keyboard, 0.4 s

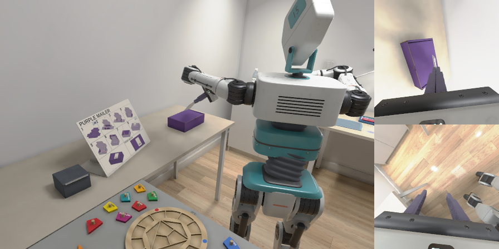R 528 555 1401, 0 98 21, 2 21 -98, 66. L 84 531 1619, -59 64 50, -48 -77 41, 0. Base. Camera 734, 2 40 92, 100 -4 0

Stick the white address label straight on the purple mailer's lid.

L> a37 f12 w56 q4
